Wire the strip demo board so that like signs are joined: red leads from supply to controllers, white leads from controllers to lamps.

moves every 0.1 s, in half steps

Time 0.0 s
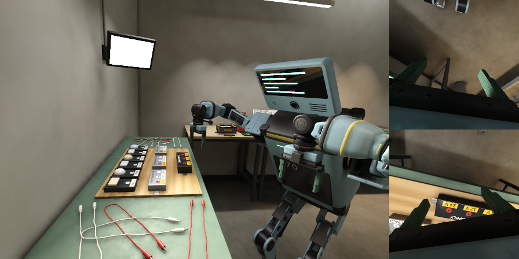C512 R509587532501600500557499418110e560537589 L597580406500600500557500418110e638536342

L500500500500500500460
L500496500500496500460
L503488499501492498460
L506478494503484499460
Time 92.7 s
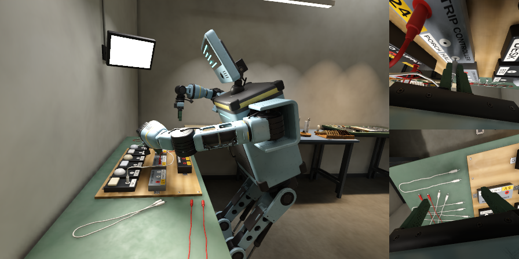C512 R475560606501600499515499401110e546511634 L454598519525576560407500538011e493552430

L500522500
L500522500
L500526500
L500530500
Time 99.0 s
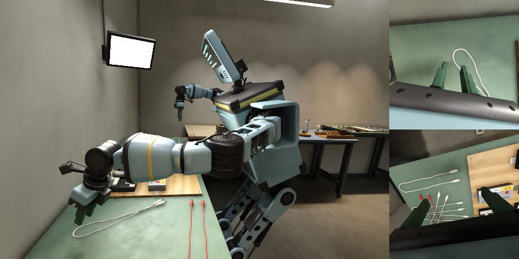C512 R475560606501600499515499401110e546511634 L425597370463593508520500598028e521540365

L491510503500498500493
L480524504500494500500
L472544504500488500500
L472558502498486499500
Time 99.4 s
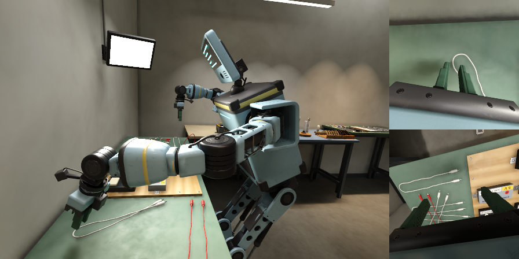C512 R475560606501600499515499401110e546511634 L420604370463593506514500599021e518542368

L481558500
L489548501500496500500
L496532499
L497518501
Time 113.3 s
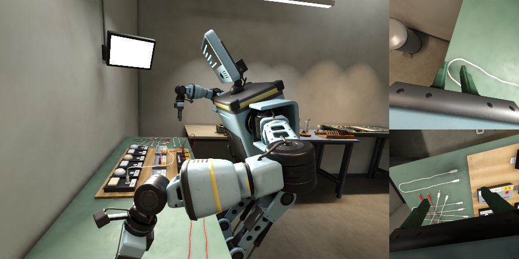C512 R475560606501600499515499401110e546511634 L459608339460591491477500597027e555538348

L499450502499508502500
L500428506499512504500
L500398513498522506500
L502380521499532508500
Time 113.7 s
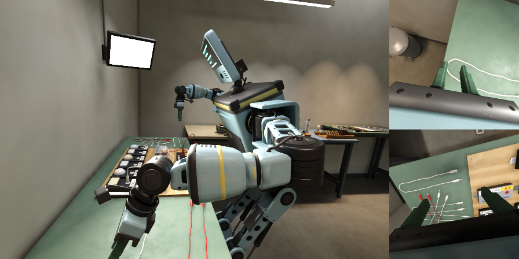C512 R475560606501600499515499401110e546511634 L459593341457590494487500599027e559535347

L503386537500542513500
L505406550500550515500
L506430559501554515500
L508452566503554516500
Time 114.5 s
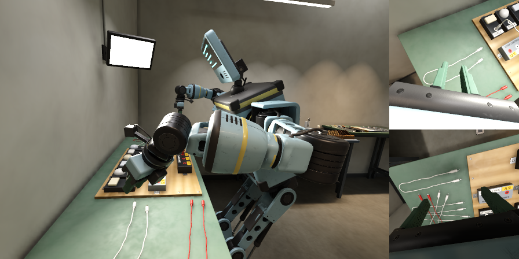C512 R475560606501600499515499401110e546511634 L462567366449578536558500582027e567532346

L514514576511554512500e487502500
L512524575513554511500e480502502
L512540573513554511500e467512504
L513562571512552508500
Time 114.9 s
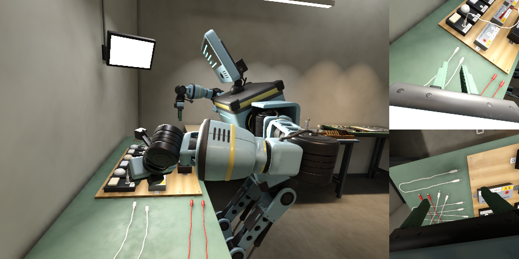C512 R475560606500600499515499401110e546511634 L465573382463570561585500552027e563533346

L508582559511544506500
L504592545510534503500
L501586530506520502500
L500570519502510501500
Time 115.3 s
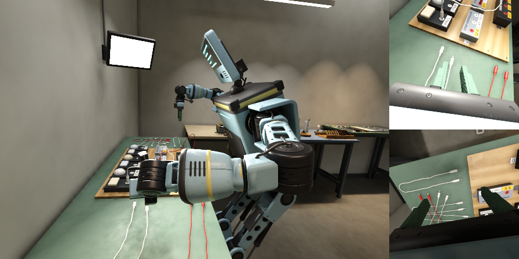C512 R474560606501600499515499401110e546511634 L467591393478565573596500529027e554540348

L499546510
L498528506
L499512502
L500504500
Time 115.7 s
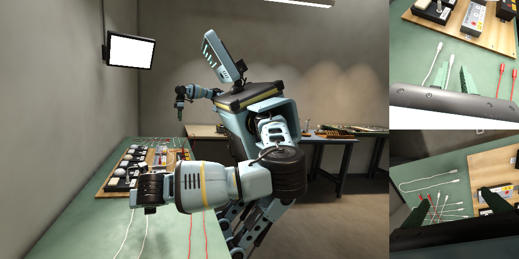C512 R475560606501600499515499401110e546511634 L466598394479565573596500527027e552543349

hold
hold
L495502509
L491508520502502501500
L487522534502506501500
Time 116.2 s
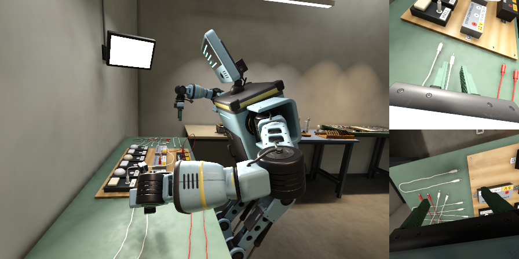C512 R475560606500600499515499401110e546511634 L466599396479564574596500527027e551543350

L485532541500508500500
L487542542500506500500
L489544534499504502500e473516512
L493542521
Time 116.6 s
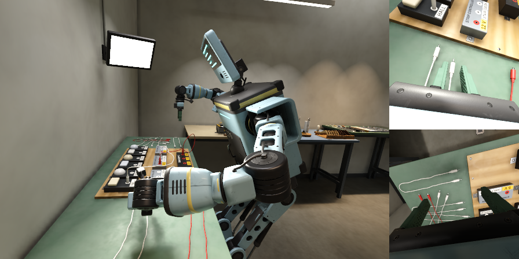C512 R474560606501600499515499401110e546511634 L463607405483564575597500522027e545547353

L494534511
L498524506
L499516502
hold
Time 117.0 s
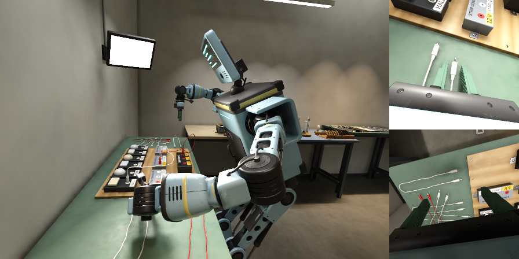C512 R475560606501600499515499401110e546511634 L462612406483564575598501522027e543550354

L500502500
hold
hold
L500502500500500500473
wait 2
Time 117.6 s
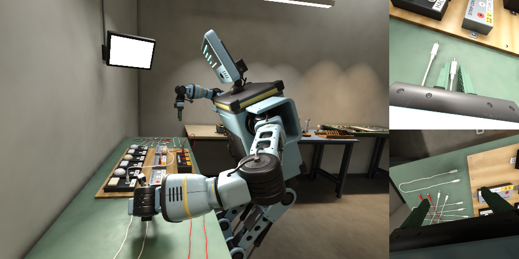C512 R475560606500600499515499401110e546511634 L462613406483564575598500522012e543550354

L496502499500500500500
hold
hold
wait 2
L500490500
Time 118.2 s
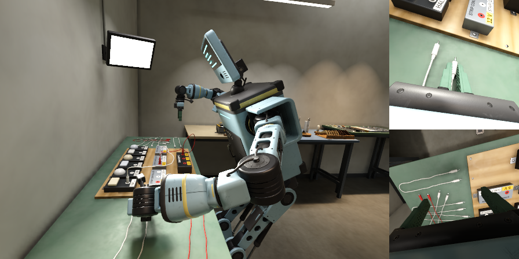C512 R475560606500600499515499401110e546511634 L462613406483564575598500522011e542550354

L499476502
L501450503498502499500
L503426505492506499500
L507404517480516498500
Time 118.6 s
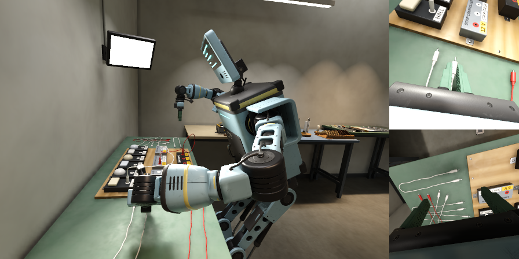C512 R475560606501600499515499401110e546511634 L462603407484566574598501520011e544546353

L510396528466526495500e472438504
L509412537458530495500
L510436541453532496500
L510456547452534499500
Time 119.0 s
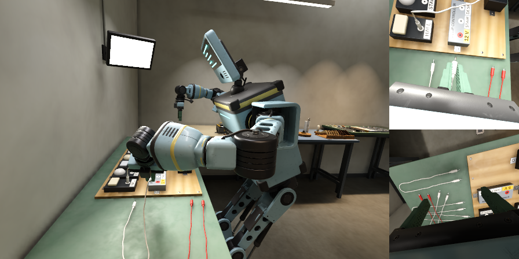C512 R475560606501600500515499401110e546511634 L464584414500585553600500499011e535534355

L508464549453534504500
L506474552454534506500
L506480554455532509500
L503484556456532513500
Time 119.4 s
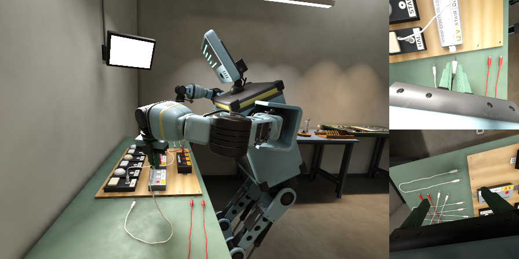C512 R475560606501600500515499401110e546511634 L465578425505598520597500474011e522525364

L503486556455534515500e441454561
L501490557457534518500
L499494556458534520500
L499500556459532523500
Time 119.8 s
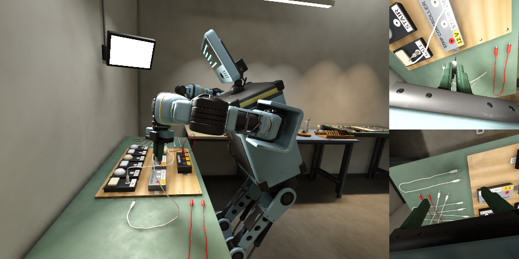C512 R475560606501600500515499401110e546511634 L466576437493599488587500451011e509517378

L497502556462532526500
L496508558464534528500
L495516555465534531500
L495530549469532532500
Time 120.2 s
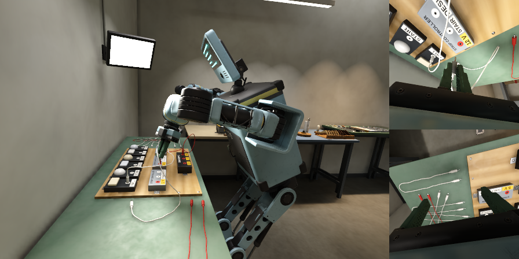C512 R475560606501600500515499401110e546511634 L465577449467588466572500431011e500512395

L495542541474526528500
L498554527484518518500
L497558516493510510500
L499546508
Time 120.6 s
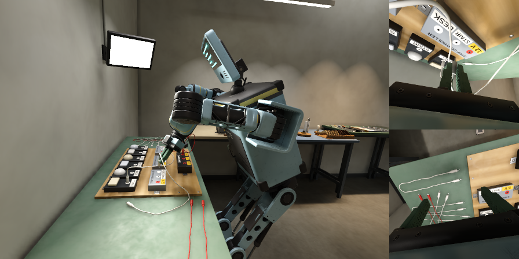C512 R475560606501600499515499401110e546511634 L464586455450577461562500421011e495517405

L499530502
L500514500
hold
hold
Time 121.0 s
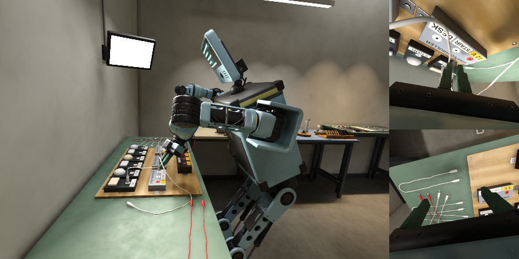C512 R475560606501600499515499401110e546511634 L464592456449577461561500421011e494519406

hold
L498504499
L496508499
L496512499
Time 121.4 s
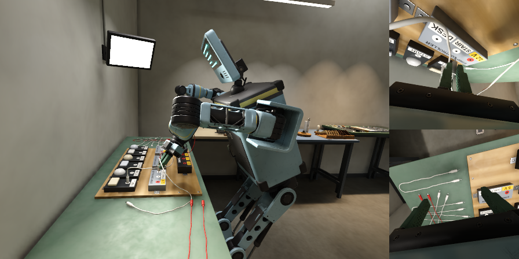C512 R475560606501600499515499401110e546511634 L463593456449577461561500421011e494520406

L496512499
L498512499
L501514498
L500514500
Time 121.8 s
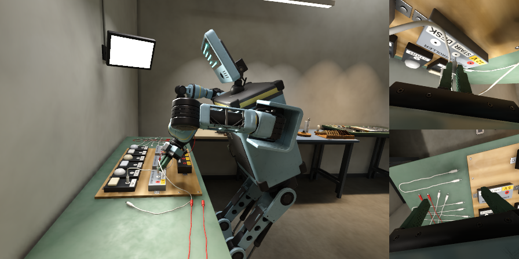C512 R475560606501600499515499401110e546511634 L463596455449577461561500421011e494522407

L500514500
L500512500
L500510500e499500504
L498508499
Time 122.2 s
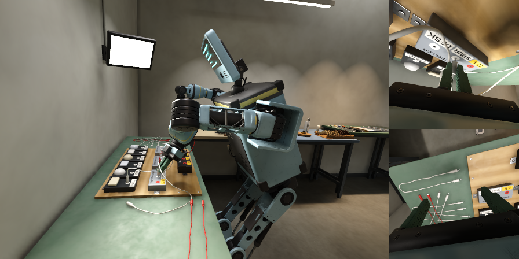C512 R475560606500600499515499401110e546511634 L463598455449576461561500421011e494523407

hold
hold
L499512497
L499518497
L498520499
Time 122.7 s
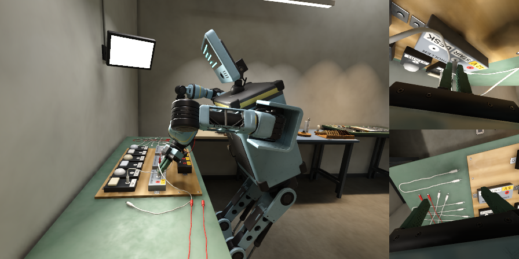C512 R475560606500600499515499401110e546511634 L463599455449576461561500421011e494523408

L498522499
L499526497
L499530497
hold
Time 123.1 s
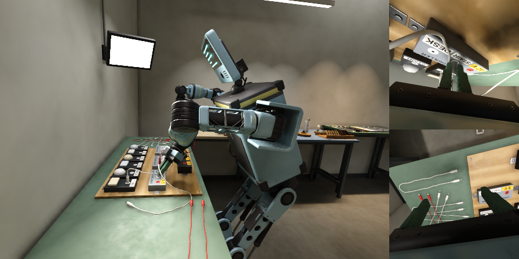C512 R475560606500600499515499401110e546511634 L463600455448575460561500421011e493524409

hold
hold
L499516497
L499510497
L499502497
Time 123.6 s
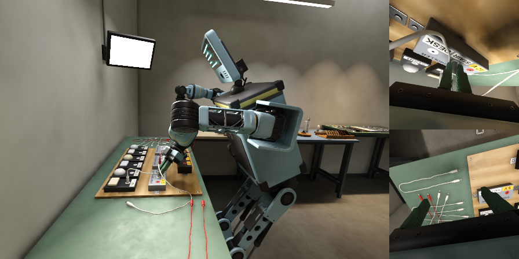C512 R475560606501600499515499401110e546511634 L463600455448575460561500421011e493524409

L499496497
hold
hold
L500500500500500500500
hold
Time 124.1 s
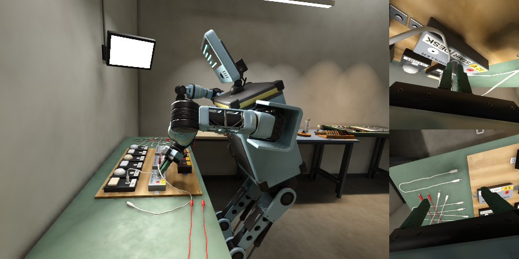C512 R475560606500600499515499401110e546511634 L463600455449577461561500421011e494524407

hold
hold
L500500500500500500517
hold
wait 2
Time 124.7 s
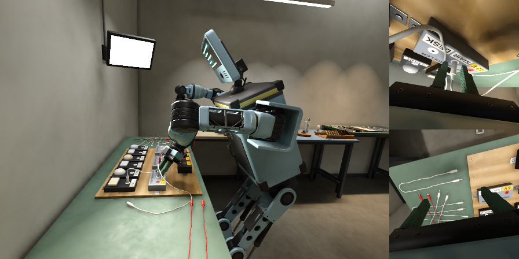C512 R475560606501600499515499401110e546511634 L463600455449577461561500421028e494524407

hold
hold
L506488502
L511474506498500499500
L521454513
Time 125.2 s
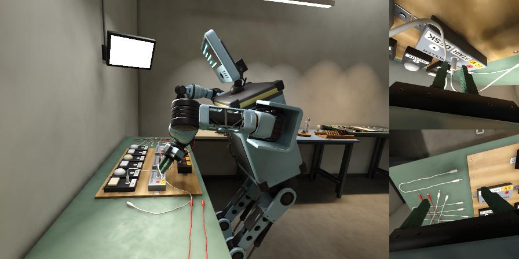C512 R475560606501600499515499401110e546511634 L465596456449577461561500421028e494522408

L531436516500498500500
L537412508503494499500
Re500502500 L540402492506488494500e522418484
L534420473514474483500e530426465
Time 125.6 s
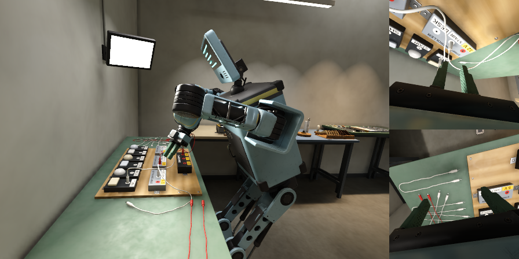C512 R475560606501600499515499401110e546511634 L471580457452579461564501423028e496511407

L522446459522462476500
L509468451529456476500
L502480446530456478500
L500486448531456481500
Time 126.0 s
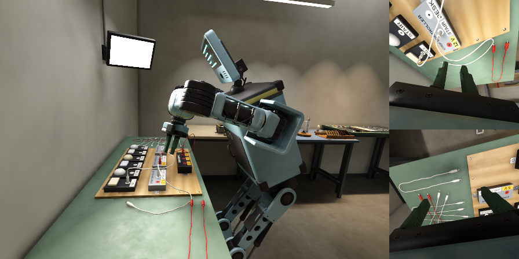C512 R474560606501600499515499401110e546511634 L475571446481593469586501449028e503507392

L497488449533456481500
L495492450535456484500
L491496449535456488500
L489498450536458493500
